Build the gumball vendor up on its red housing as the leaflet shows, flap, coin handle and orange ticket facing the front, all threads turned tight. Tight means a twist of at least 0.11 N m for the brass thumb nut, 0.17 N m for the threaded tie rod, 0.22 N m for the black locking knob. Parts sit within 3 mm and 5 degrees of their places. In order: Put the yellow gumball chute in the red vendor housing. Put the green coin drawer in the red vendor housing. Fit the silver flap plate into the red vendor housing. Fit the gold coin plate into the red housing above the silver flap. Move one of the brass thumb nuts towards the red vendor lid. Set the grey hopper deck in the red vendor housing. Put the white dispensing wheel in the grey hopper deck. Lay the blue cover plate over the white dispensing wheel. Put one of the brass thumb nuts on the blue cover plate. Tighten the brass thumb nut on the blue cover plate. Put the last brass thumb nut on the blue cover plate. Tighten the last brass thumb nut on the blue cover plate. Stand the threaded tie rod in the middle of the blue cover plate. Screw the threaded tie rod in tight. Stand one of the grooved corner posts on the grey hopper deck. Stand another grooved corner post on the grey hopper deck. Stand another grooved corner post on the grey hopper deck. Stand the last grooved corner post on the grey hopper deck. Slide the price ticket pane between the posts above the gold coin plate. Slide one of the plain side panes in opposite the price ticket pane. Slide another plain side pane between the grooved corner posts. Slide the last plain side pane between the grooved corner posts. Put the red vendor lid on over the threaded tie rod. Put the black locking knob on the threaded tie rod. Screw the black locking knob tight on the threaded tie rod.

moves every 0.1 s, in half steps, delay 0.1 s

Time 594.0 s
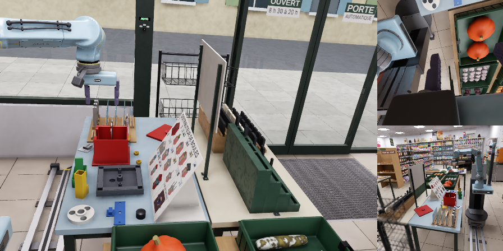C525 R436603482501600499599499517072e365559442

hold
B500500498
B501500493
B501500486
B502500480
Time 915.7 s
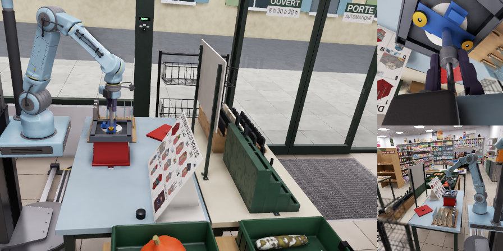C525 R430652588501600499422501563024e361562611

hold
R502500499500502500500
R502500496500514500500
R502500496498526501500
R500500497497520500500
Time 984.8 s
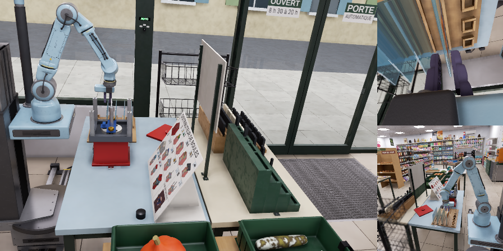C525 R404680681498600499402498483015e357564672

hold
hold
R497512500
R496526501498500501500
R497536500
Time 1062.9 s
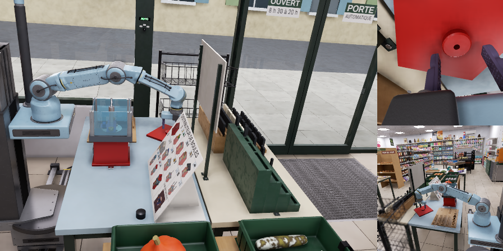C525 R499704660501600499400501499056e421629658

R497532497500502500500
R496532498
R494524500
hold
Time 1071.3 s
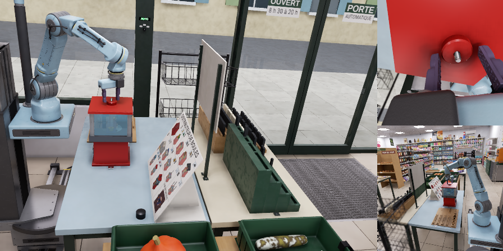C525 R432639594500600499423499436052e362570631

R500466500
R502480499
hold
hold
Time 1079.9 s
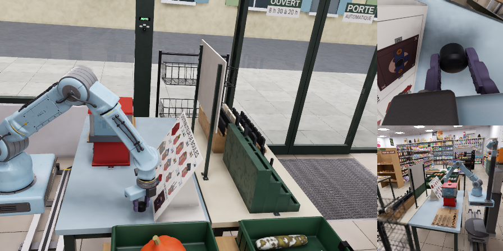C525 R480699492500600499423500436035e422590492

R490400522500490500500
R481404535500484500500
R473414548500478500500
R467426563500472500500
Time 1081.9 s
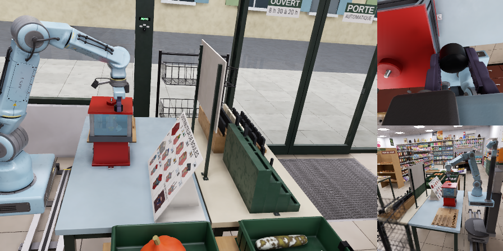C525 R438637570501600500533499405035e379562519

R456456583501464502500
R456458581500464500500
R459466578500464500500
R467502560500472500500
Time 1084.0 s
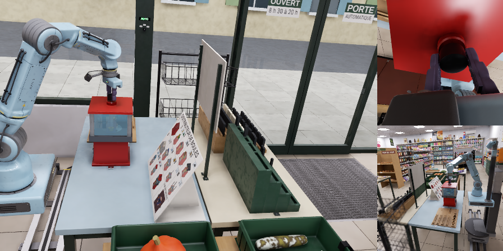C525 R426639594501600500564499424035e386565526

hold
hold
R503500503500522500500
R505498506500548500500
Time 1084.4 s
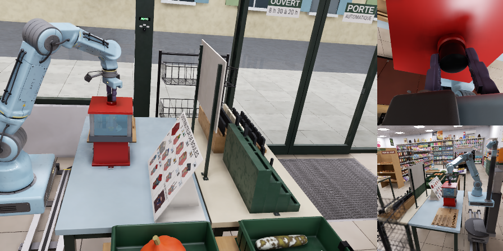C525 R426639594501600500559499420035e386565526

R511498506500576500500
R514498507502598499500
R517498504502608499500
R517498501500608500500
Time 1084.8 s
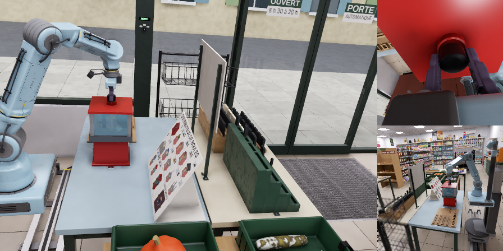C525 R429639594501600500496500400035e385565529

R516498497500608500500
R516498494502606499500e498498504
R515498493502608499500
R512498490502608499500
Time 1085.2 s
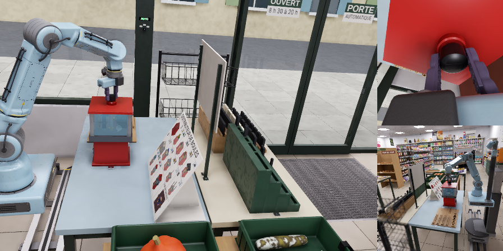C525 R432639593501600500424501435035e384565531

R509498486502608499500
R507498486502606499500
R505498488500588497500
R503498492500562497510
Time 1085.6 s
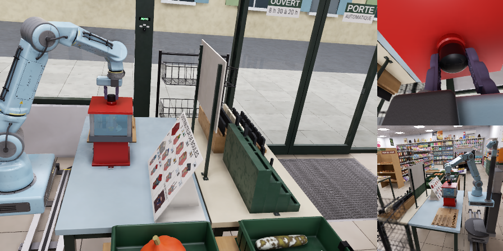C525 R433639590501600499400501503035e381564532

R507498496502534499508
R507500499500506500500
R504502505500476500500
R501500510500450500500
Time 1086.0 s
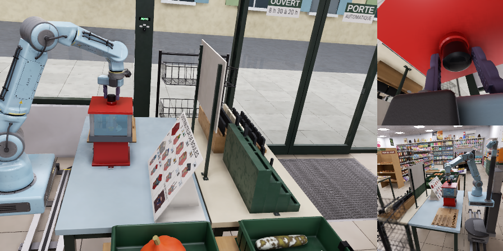C525 R434639590501600500401501511043e381564532

R499500514500424500500
R496500517500404500500
R492500518499394498500e516506494
R489500515499392498500
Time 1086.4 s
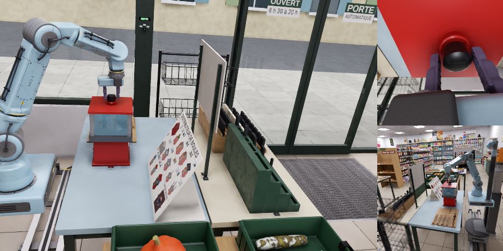C525 R433639593502600500415501447043e384565532

R486500512500390500500
R482500510498390501500
R480500507498392501500
R480500504500394500500
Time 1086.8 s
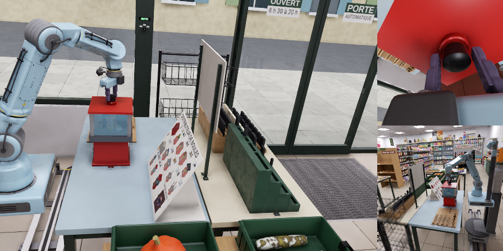C525 R429639595501600500481500402043e385565530

R480500499500390500500
R481500493500392500500e506498482
R484500490500394500500
R485500489500394500500
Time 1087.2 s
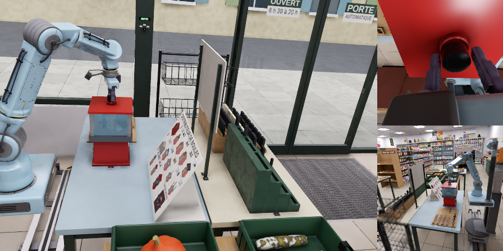C525 R426639594501600501559500419043e386565526

R487500488498396501500
R491500484500398500500
R494500481500398500500
R497500481500398500500e510502475
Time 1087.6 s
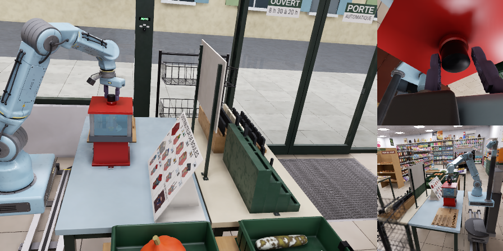C525 R423639591501600500596499474043e386564523

R501500480500396500500e516504473
R506500479500398500500e519506473
R507500483500398500500
R512500487500396500500
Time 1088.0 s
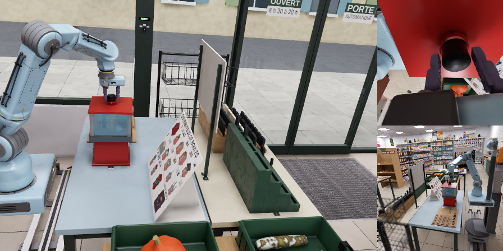C525 R424639587501600500582499558043e390565516

R516500488500394500500
R515500490500406500500
R513500494500428500500
R507500499498456501500
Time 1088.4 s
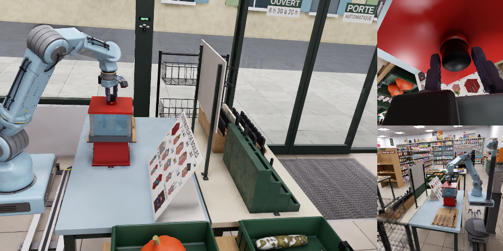C525 R427639585501600500527500596043e396568512

R504500505498480501460
R502500506500496500460
R501500502500500500460
R502500499500502500464
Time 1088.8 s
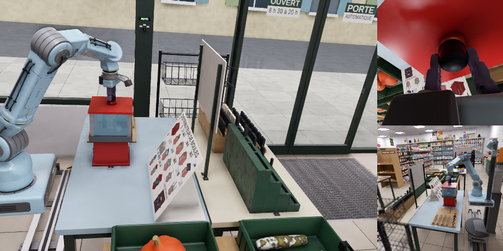C525 R428639586500600499517500598035e398569512

hold
hold
R497500500500524500500
R493502501500552500500e482490507
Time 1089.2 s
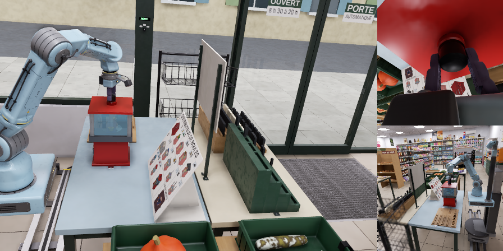C525 R427639586500600500524500597035e397569513

R490502504502578499500
R487502506500598500500
R488502510500606500500
R489502512499606498500e472490522
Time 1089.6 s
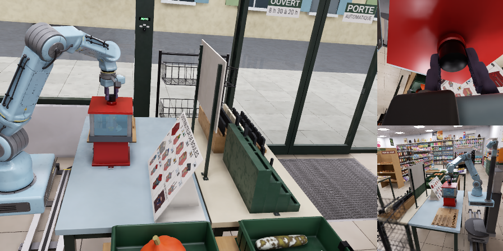C525 R425639587500600500580500560035e390566517

R493502514500602500500e480494520
R495502515500604500500e483494523
R499502517500606500500e486496523
R502502517500604500500e490498522
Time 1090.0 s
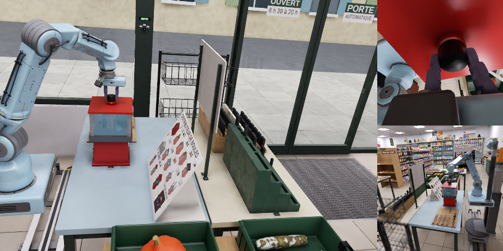C525 R424639591500600500599500486035e387565522

R505502515500602500500e494500521
R507502515500602500500e496500520
R510502512500602500500e497502518
R512502511500604500500e499502517
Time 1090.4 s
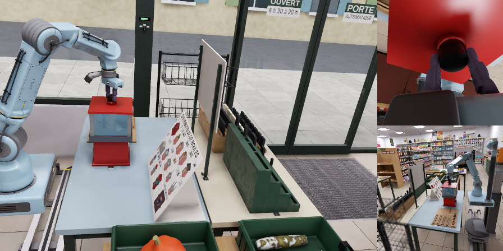C525 R426639594501600500561500421035e386565526

R515502508500602500500e499502517
R515502505500604500500e498502515
R518502503499608498500e498502513
R517500498500608500500
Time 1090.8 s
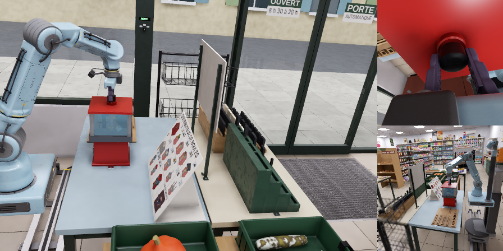C525 R429639594501600500486500401035e385565529

R517500496500606500500
R516500491500608500500
R515500490502608499500
R512500487500608500500
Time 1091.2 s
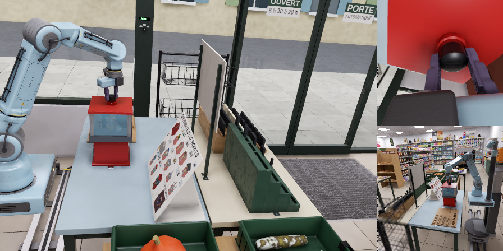C525 R432639593501600500425501434035e384565531

R508500485500606500500
R505500485500598497500
R504500486499578498500
R505500490500548500510
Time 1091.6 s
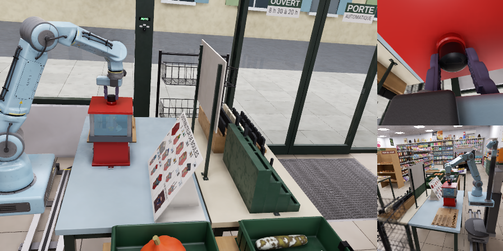C525 R433639590501600499400501509035e380564532

R506500495502520499508
R506500500499492498500
R502500506499464498500
R501502513500436500500e516504497
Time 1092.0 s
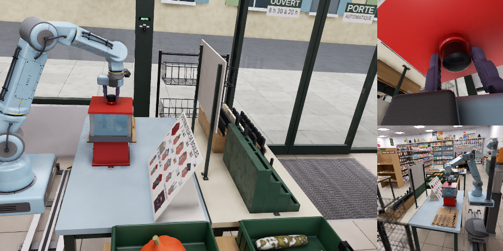C525 R434639590502600499400502506043e381564532

R496500517500412500500e520506496
R494500518500398500500
R490500519500392500500
R488500516500392500500
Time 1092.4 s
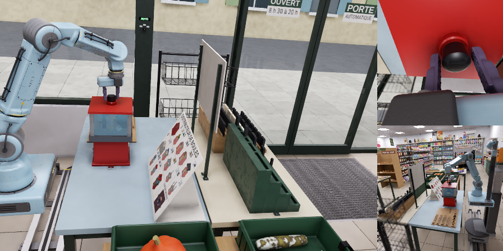C525 R433639593502600500422501438043e384565531

R484500512498394501500
R482500507497392500500
R481500503500392500500
R479500500500392500500
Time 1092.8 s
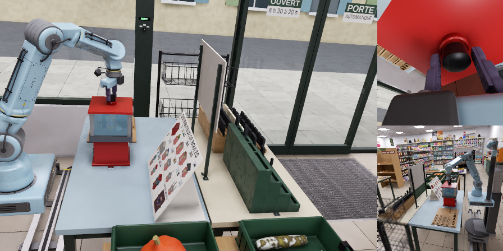C525 R429639595501600500491500400043e385565530

R480500496500392500500e506498482
R482500494500392500500
R485500489500396500500
R484500488500398500500
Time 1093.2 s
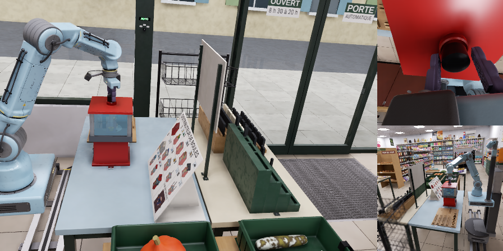C525 R425639594501600501567500425043e386565526

R490500485500398500500
R494500481499398498500
R497500481499398498500e510502475
R500500482500396500500
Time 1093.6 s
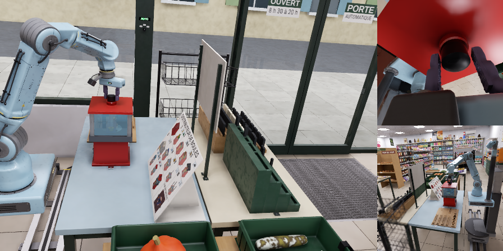C525 R423639590501600500600499493043e386564521

R504500480498396501500
R506500482498398501500
R510500484500396500500
R515500487500394500500
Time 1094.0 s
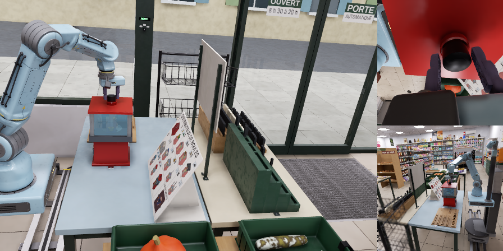C525 R424639587501600500582500558043e389565517

R515500490500398500500e540518473
R515500493500416500500
R512500495500440500500
R504500502498468501500
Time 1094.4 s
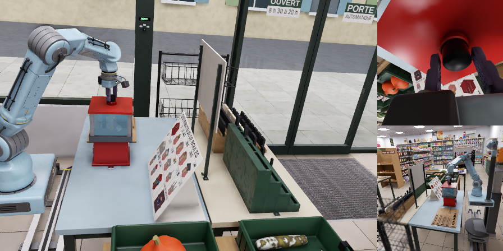C525 R427639585501600500527500596043e396568512

R502500506498490501460
R501500504500500500460
R498500501500502500460
hold
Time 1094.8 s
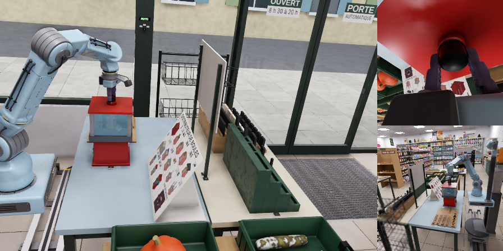C525 R428639586501600499518500598035e398569512

hold
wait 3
R496500498500524500500
R492502499500552500500
R487502503500578500500
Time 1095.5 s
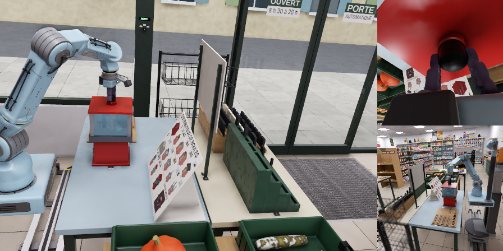C525 R427639586501600500530500595035e396568513

R484502506500598500500
R487502509500606500500e467486520
R488502510500606500500e476490521
R491502514500604500500
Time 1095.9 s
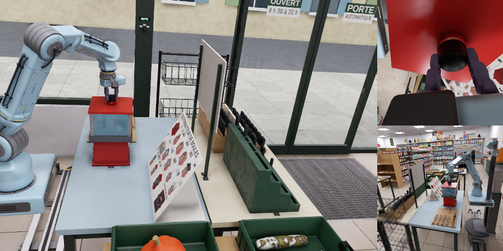C525 R425639587501600500580500560035e391566517

R495502515500604500500
R498502515500606500500
R500502516500604500500
R503502516500604500500
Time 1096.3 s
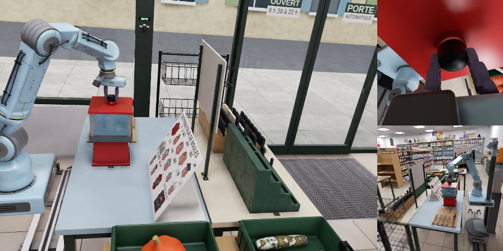C525 R424639591501600500597499477035e386564523

R507502515500602500500
R510502512500604500500
R512502511502606499500e502504514
R515502508500606500500
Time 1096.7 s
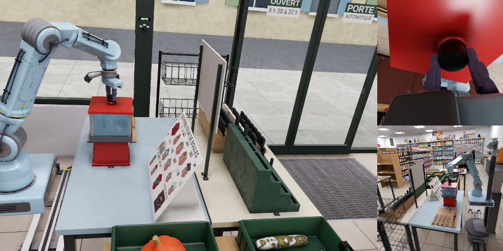C525 R426639594501600500553500415035e385565527

R517502504500604500500
R517502501500608500500
R519502497500610500500
R517502496500608500500
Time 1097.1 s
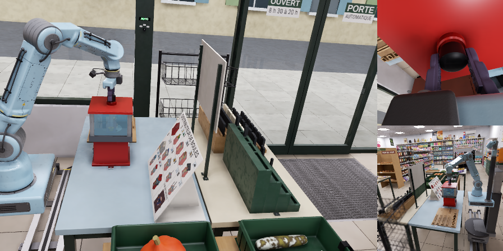C525 R429639594501600500477500403035e384565530

R516502491500610500500
R515500487502610499500
R511500485500608500500
R508502482500608500500
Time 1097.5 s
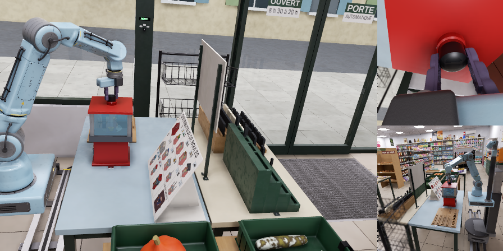C525 R432639593501600500419501442035e383565531

R507500483499596498500
R504500486500576500500e493496495
R504500489502548499510e498498494
R506500492500520500508
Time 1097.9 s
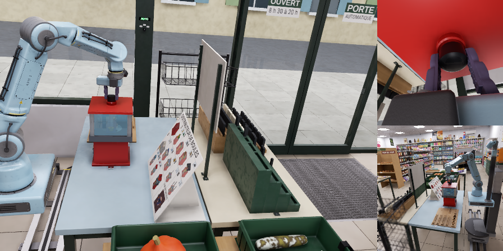C525 R433640590501600500401501513035e380564532

R509500498499492498500
R504500507499464498500
R498500513500436500500
R496500517500412500500
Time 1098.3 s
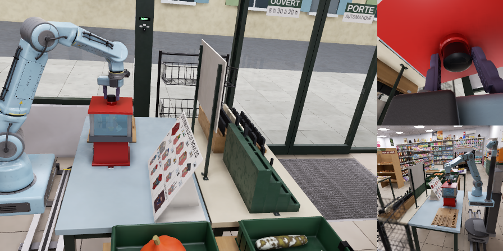C525 R434640590502600499400502500043e382564532

R494500518500398500500
R490500516500394500500
R488502513500394500500
R485502513500390500500
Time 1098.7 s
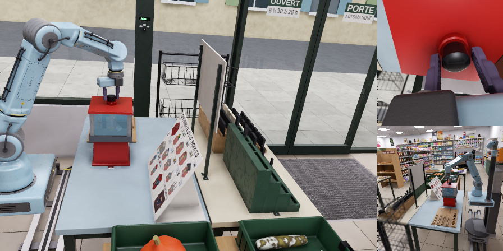C525 R432639593502600500421501439043e383565532

R482500510498392501500e512502490
R480498504498392501500e511500485
R480500499500392500500e505498485
R480502496500392500500e500498484
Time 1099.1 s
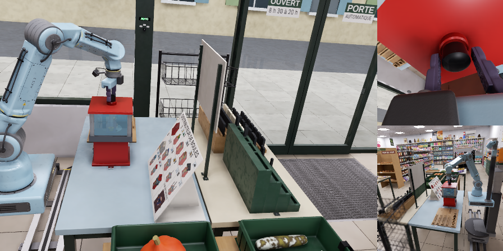C525 R428640595501600500502500400043e386565529

R482500494500394500500e500498484
R484498490500394500500e500498482
R485500486500398500500
R490500482500396500500
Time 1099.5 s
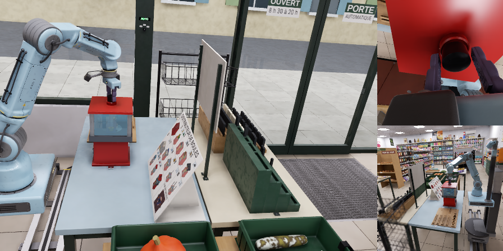C525 R424640594500600500573500432043e386565525

R493500482500396500500
R496500483500398500500
R500500482500398500500e510502475
R504500480500398500500e518504471
